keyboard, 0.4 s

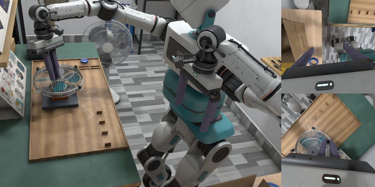R -288 668 1010, 20 97 -15, -61 0 -79, 14. L 218 558 697, 0 100 0, -45 0 89, 128. Base. Camera 865, 6 58 81, 99 -10 0

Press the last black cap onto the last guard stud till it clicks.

R> a42 s8 e40 x14
